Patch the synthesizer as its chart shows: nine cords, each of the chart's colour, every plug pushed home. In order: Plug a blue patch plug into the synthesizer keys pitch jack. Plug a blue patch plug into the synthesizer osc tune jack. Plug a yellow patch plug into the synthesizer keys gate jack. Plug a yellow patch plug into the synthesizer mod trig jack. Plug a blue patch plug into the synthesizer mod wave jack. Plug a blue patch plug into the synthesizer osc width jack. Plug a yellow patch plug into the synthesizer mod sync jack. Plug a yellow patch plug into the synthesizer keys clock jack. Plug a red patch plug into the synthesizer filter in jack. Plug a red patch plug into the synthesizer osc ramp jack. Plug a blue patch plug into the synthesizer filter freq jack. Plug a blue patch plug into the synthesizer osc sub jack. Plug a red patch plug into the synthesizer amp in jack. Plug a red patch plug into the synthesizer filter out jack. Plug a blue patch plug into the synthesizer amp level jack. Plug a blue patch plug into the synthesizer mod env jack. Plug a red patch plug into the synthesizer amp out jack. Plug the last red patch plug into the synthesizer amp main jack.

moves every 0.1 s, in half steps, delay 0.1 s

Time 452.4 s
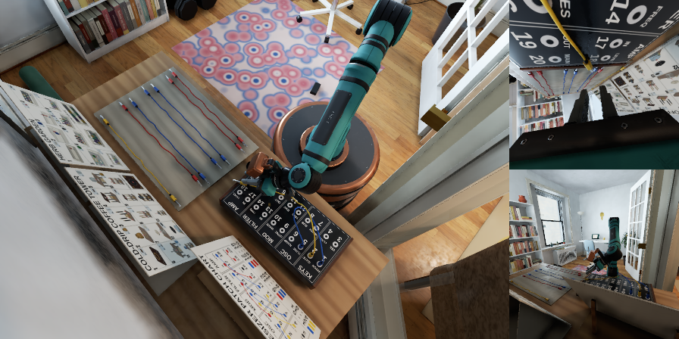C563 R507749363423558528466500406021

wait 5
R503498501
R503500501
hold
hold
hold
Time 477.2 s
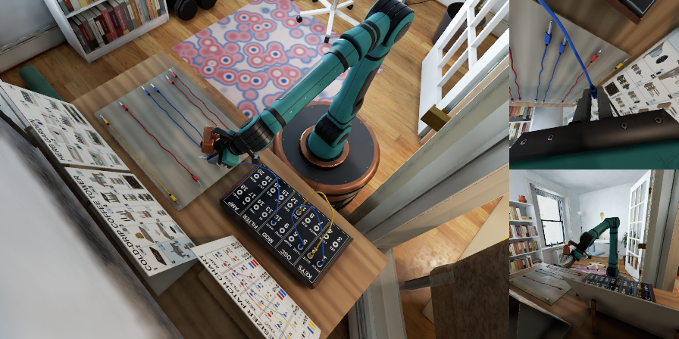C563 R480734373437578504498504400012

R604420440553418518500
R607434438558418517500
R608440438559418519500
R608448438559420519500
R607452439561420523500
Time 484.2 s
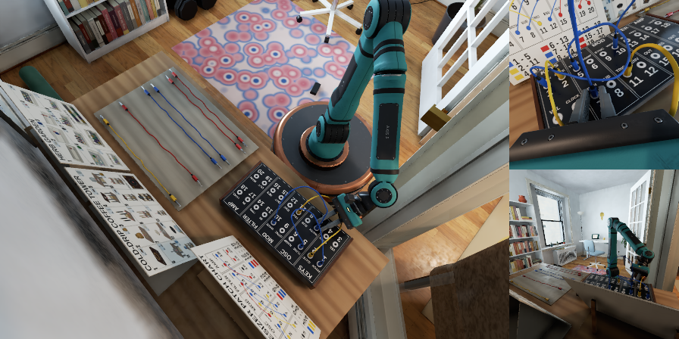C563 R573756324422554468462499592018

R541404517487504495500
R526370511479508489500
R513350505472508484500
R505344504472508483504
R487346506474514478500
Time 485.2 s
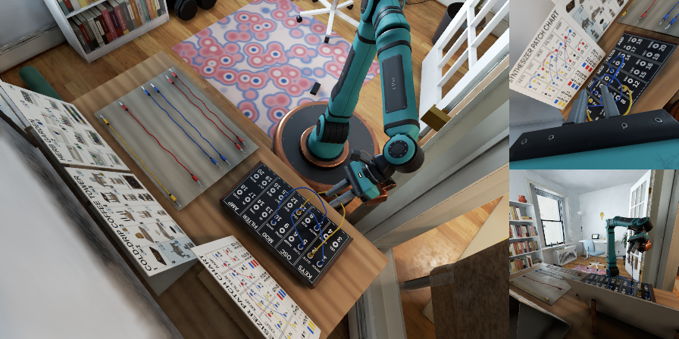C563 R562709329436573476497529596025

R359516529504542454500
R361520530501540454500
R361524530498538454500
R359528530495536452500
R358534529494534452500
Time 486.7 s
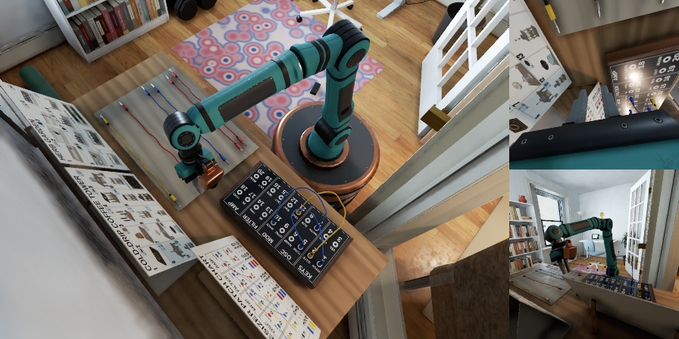C563 R469736347526589462575507566025

R384564523463514467500
R400570520465512471500
R417574518468512472500
R436578515474510475500
R453578510478508476500
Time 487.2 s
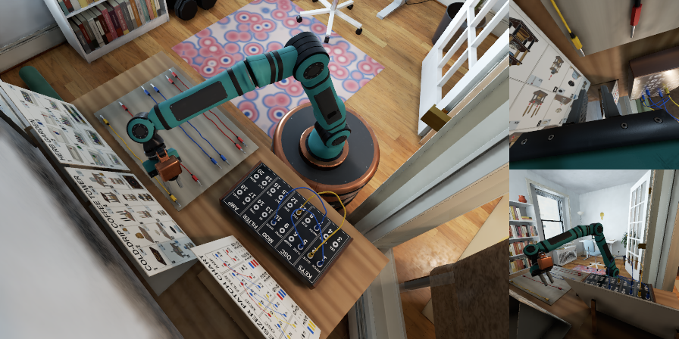C563 R447753351540567438582504557025

R470564508484506481500
R482546505490504486500
R491524503494504494500
R497510501497502498500
hold
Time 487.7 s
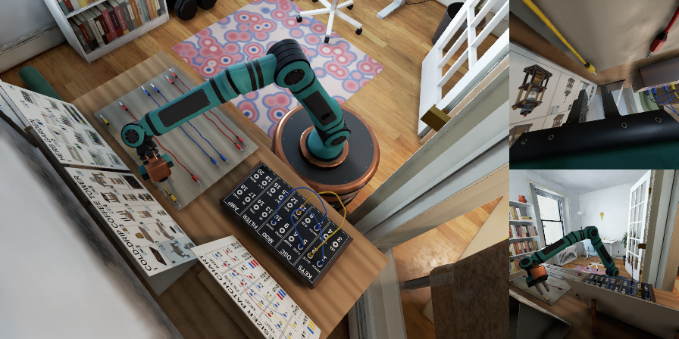C563 R442763352544558431584500554025

R503498499
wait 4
R506496499
hold
hold
hold
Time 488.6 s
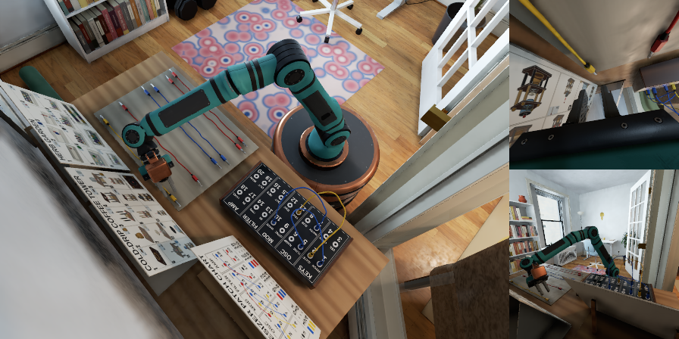C563 R442763352544557431584500554025

R501514498
R501530498
R501546498502498501500
R503550499
R503542499
R503528499
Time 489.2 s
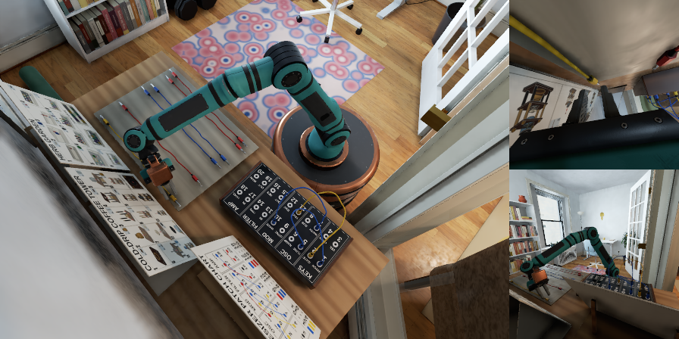C563 R442771352545558432583500555025

R502512501
hold
hold
R503500499500500500475
hold
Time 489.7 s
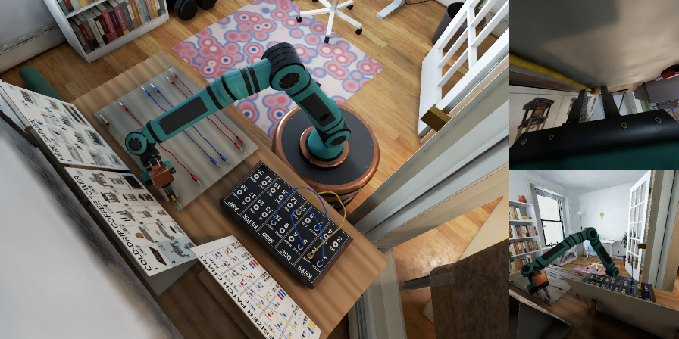C563 R442774352545558432583500555025

hold
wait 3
R503490499
R503476499
R508444498501500503500
R514414497502500504500
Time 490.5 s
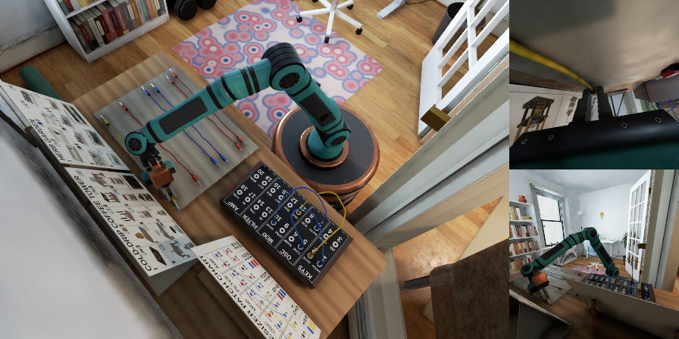C563 R442772352545558432583500555012

R529382493502498508500
R542364487504498512500
R561360480509496511500
R580370474519498508500
R601392465533500501500
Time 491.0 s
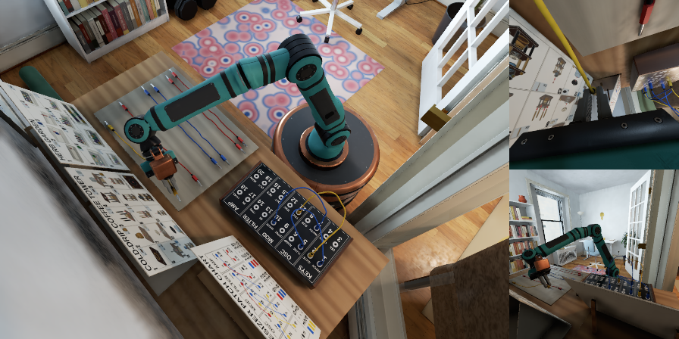C563 R451746349542564435583503556011

R619412460544502496500
R633436457555504494500
R638452455562508494500
R642462454564512497500
R643464454564514502500
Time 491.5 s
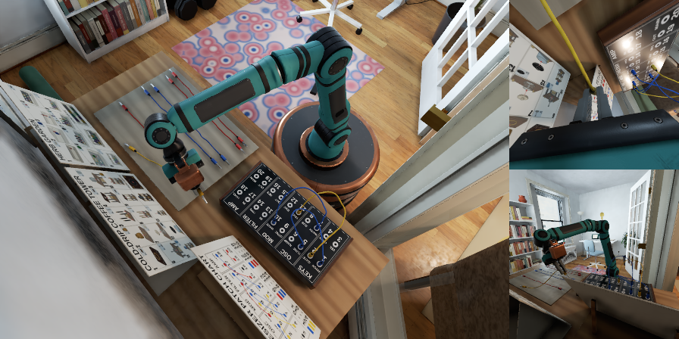C563 R478730339542583463584479550011

R642466456561516509500
R641464455560516515500
R640466455555518520500
R641466454552518526500
R639468455548520534500
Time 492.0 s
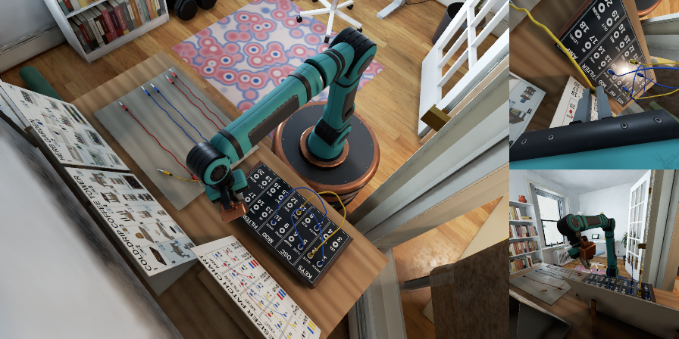C563 R509722329531595501592470526011

R637472456544520538500
R628494461541520538500
R612522465541520536500
R577558477540518528500
R541584488535514516500
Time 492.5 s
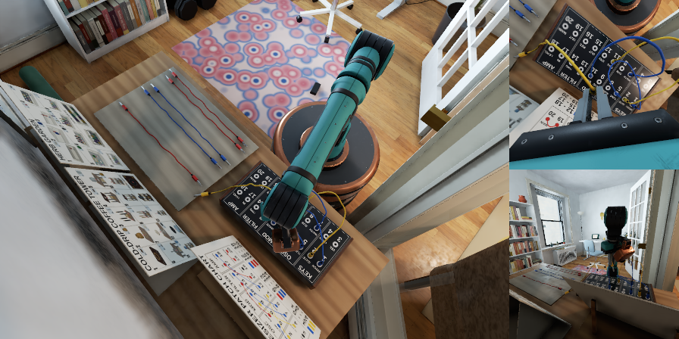C563 R538722320505595531600493504011

R514598500530510509500
R504596504524508504500
R502584504516506502500
R500570504510502502500
R500550502
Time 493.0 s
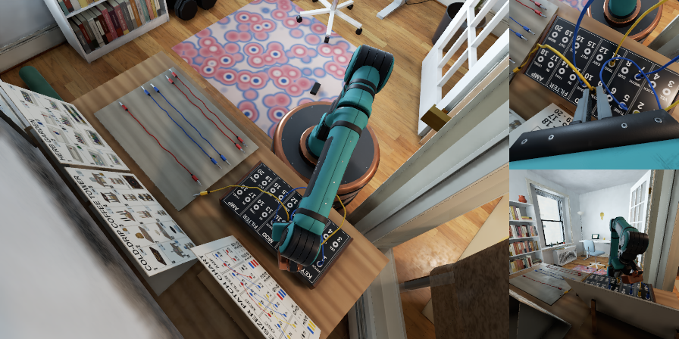C563 R541742319503587550600499496011

R500530502500500500500
R500514502
hold
hold
hold
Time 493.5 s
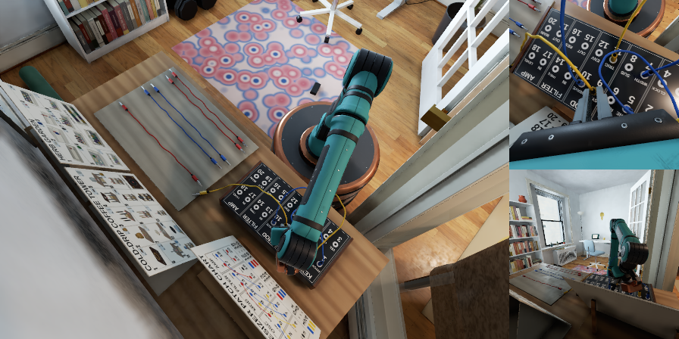C563 R541749319503586550600499496011

hold
hold
R498496504
hold
R498498504
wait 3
